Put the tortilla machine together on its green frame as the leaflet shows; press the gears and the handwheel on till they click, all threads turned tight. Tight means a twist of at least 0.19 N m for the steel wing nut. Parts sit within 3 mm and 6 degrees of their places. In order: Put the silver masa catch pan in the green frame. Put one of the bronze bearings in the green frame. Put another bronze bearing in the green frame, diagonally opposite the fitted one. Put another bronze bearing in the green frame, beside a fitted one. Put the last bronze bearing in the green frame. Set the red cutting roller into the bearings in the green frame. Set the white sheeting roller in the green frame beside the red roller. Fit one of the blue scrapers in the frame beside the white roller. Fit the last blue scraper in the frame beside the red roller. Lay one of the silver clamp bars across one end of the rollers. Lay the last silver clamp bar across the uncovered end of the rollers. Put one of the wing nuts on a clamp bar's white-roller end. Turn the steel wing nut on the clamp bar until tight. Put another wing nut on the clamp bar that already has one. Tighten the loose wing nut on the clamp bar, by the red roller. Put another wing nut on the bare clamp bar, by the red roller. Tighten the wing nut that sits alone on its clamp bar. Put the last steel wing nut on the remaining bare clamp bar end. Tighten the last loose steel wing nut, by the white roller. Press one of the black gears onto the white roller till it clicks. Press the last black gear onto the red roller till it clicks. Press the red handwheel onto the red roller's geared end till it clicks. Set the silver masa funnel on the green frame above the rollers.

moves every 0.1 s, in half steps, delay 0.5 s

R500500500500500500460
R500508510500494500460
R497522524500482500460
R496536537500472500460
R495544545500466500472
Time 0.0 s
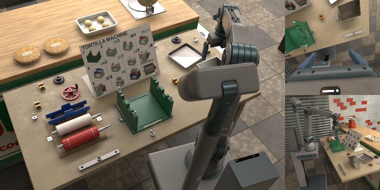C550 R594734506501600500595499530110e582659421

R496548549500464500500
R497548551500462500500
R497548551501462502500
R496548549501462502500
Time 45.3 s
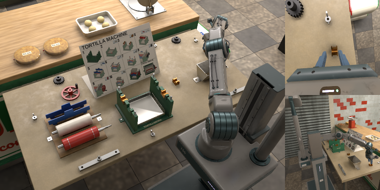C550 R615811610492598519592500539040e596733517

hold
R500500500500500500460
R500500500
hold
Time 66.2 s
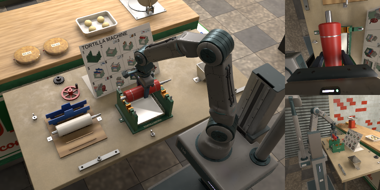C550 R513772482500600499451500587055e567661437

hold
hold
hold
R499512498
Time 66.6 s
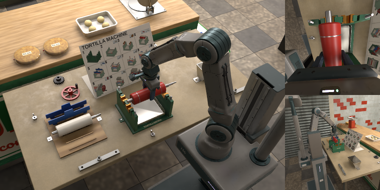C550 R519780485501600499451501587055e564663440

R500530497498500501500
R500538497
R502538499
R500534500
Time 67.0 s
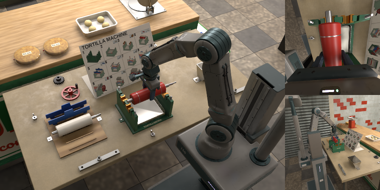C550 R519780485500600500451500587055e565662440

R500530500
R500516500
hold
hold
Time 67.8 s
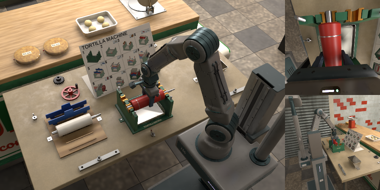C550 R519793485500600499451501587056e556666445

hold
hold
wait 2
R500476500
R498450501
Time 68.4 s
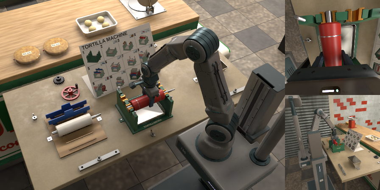C550 R519793485499600499451500587055e556666445

R500424500
R490414497500500500507
R456434487
R420468476
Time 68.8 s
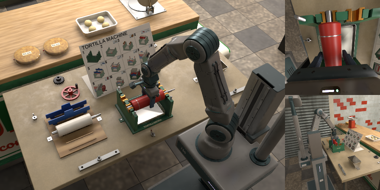C550 R519793485499600499451500587066e556666445

R397502472
R393520470
R397526467
R395526466
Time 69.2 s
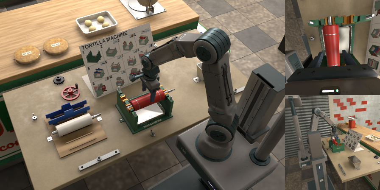C550 R518779485499600499451500587072e565662439

R395528468
R396528470
R395528468
R395526468
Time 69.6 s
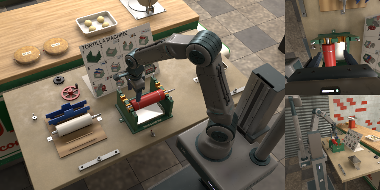C550 R499776480500600499451501587073e556666439

R398526469
R398526469
R395528468
R396530470
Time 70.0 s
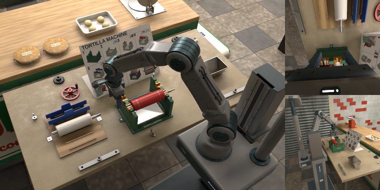C550 R476782474500600499451501587073e540674439

R402536471500500500500
R414542475
R441544482
R470538492
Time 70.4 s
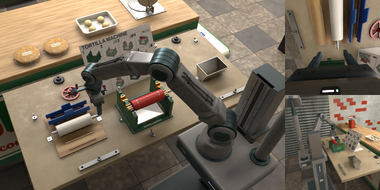C550 R457787468500600500451500587073e525687438

R489520498
hold
hold
hold
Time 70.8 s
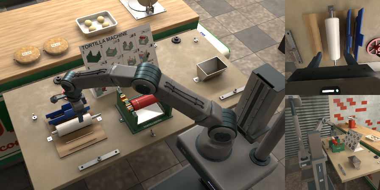C550 R433795462501600500451501587073e510705438

hold
R500520500
R500540500
R500548500
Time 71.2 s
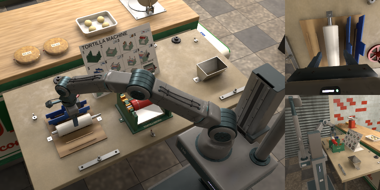C550 R429800461500600500451500587073e507711438

R500544500
R502540499
R500536500
R500520500
hold
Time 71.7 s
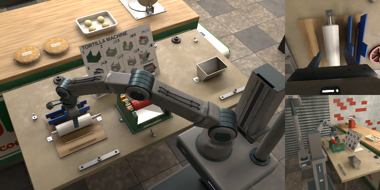C550 R429804461500600500451500587073e506713438

hold
R500500500500502500460
R500500500500502500460
R500500500500500500460
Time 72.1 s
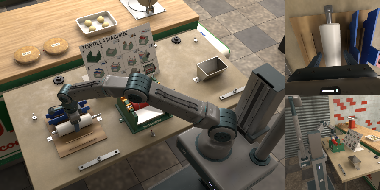C550 R429813461500600500451500587073e505717439

R500498500500500500490
R500498500500500500490
R500498500500498500490
hold
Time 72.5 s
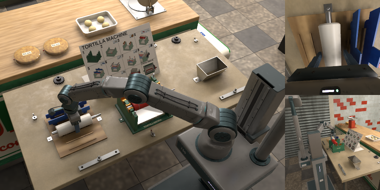C550 R429814461500600500452500588071e504717439

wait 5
R498496501
hold
R498496501501500502500
hold
hold
R501476502
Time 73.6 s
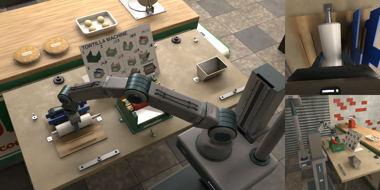C550 R429814461500600499452501588056e504717439

R500452500497500500500
R500422497493500497500
R506402498488500494500
R522396507484500491500
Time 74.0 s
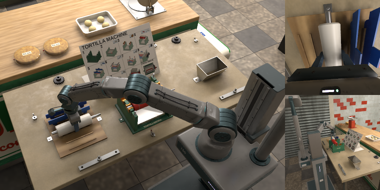C550 R429814461500600500452500588056e504717438

R541404517482500488500
R564426529482500488500
R581446536480500489500
R593460542480500489500
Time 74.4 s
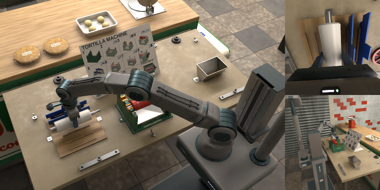C550 R429806461501600498452502588056e506714439

R595468546483500490500
R595472546485500489500
R597472544485500489500
R597472544483500490500
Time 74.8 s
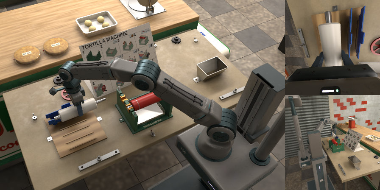C550 R439786465509598484452518586056e512705445

R597472544483500490500
R595472546483500490500e537476525
R595472546483500490500
R595472546483500490500
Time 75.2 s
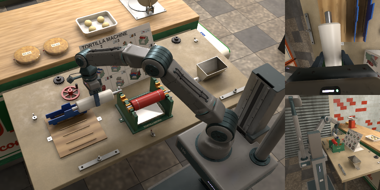C550 R459780473516595472454532583056e522694452

R596472547483500490500
R598474546482500488500
R594482544482500488500
R585508538481500487500
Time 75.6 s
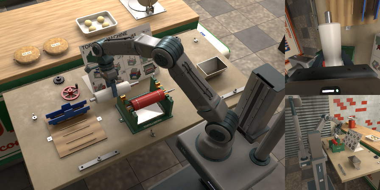C550 R479775482521589461457545578056e531688458

R571532531479500488500
R543542519483500490500
R517534507491500494500
R504518499496500498500
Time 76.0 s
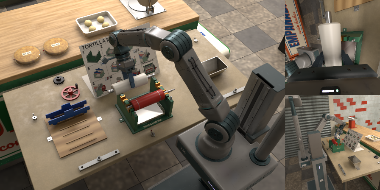C550 R500770491527582450460557572056e539684464

hold
hold
hold
hold
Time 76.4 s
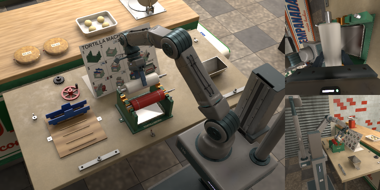C550 R512777497533573440465569564056e540689472

hold
R500510500500500497500
R500522497
R500528497
R502528499
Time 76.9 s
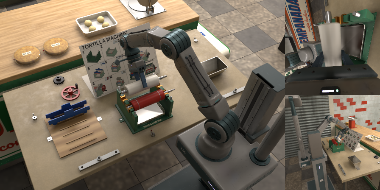C550 R512778496533572439465569563056e540690474

R503528500
R500528500
R500524500
R500520500
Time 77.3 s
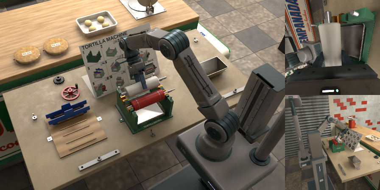C550 R512782496534572439466570563056e539692474

R500512500
hold
hold
hold
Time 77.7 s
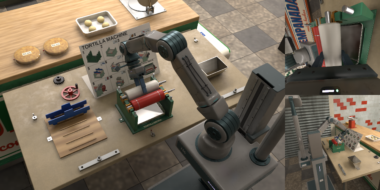C550 R512789496534572439466570563056e537695476

hold
R500500500500500500510
hold
hold
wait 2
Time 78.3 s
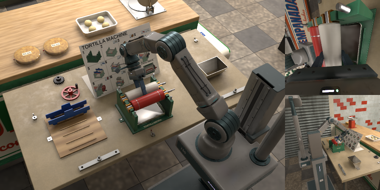C550 R512791496534572439466570563056e536696477

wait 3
R502500499
hold
hold
R500500500
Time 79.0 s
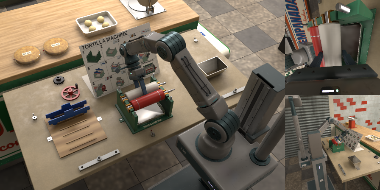C550 R513791496534572439466570563066e536697477

hold
R498498501
R492484513
R484464526
R482438527505502507500
R475422520509502513460
R445434505514502517460
R408466494517504520463
R384494488516504523500
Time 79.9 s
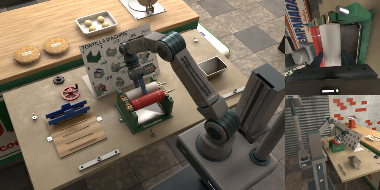C550 R511789498534572439466569563066e536697477

R384508488515504521500
R384516488515504519500
R383520487515504519500
R382518485515504521500
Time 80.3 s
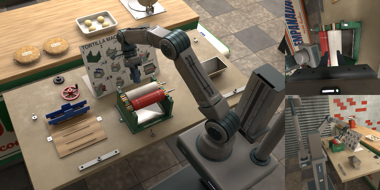C550 R503776501526579445461561569026e539691474

R384518481515504521500
R387520471515504521500
R390522462517504520500
R402522454517504520500
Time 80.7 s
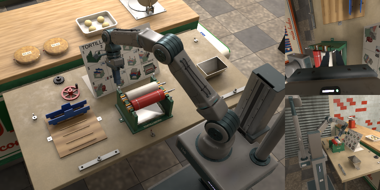C550 R478777499513588455455546577020e533695471

R413520449514504520500
R428518450511504516500
R441518454510502515500
R440526449513502515500
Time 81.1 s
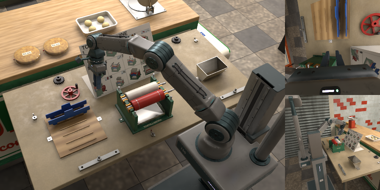C550 R453781495498593465451530582020e524702468

R436536447515504519500
R451540458511504516500
R473538480508502511500
R491524494
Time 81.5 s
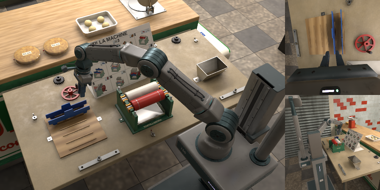C550 R436785485486596474450516585020e518704461

R497508500502500503500
hold
R503498500500500500500
R500500500
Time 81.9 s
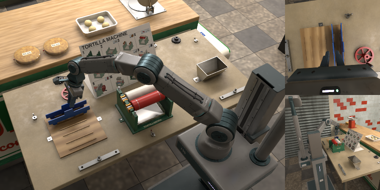C550 R424792476475595483451502587020e514705454

hold
hold
hold
R493520497
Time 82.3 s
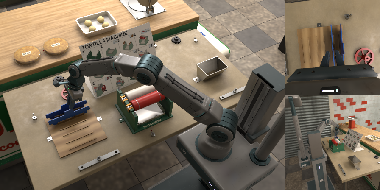C550 R423794476473595485451500587020e514706453

R489538495
R487544495
R489532495
R495518496
hold
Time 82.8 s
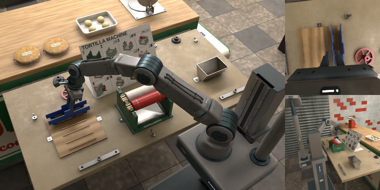C550 R423794476473595485451500587020e514706453

hold
R500498500500500500480
hold
hold
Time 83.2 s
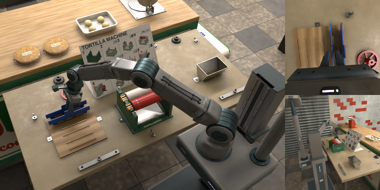C550 R421802475473595485451500587020e511711453

hold
hold
hold
R500480500
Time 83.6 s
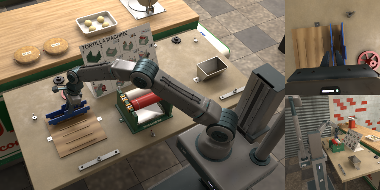C550 R421803475473595485451500587012e511712453

R500456500
R504428502
R511414509
R531416530e532448500
R553430548
R567446558
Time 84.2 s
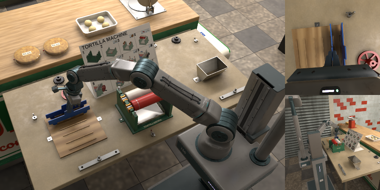C550 R421802475473595485451500587003e511711453

R572454562500500500500
R577460561
R582462558
R586464550
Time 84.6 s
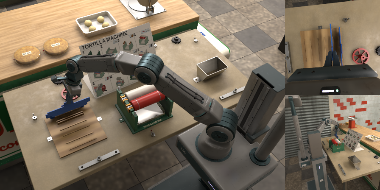C550 R424785477473595485451500587003e516703452

R590466542
R595468531
R598470524
R601472519
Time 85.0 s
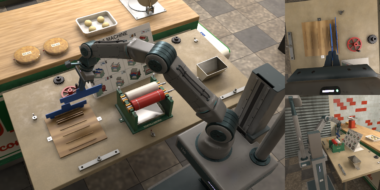C550 R439775489473595485451500587003e527691456

R602474517
R602474514
R602476514
R602478514
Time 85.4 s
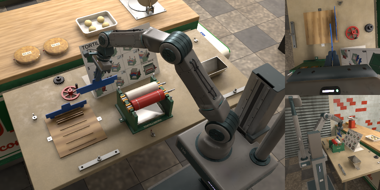C550 R459768498473595485451500587003e540680458

R600486513
R590510513
R576534511
R546544507
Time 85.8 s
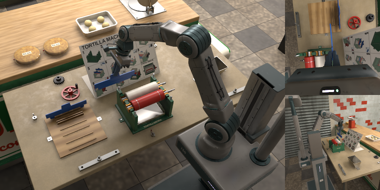C550 R480762501473595485451500587003e554671455

R517540503
R503524500
R500508500
hold
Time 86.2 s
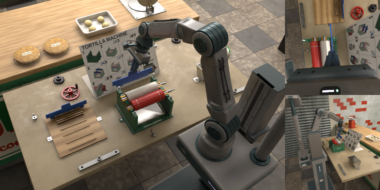C550 R501760503473595485451500587003e565665451

hold
hold
R500514500
R500530500
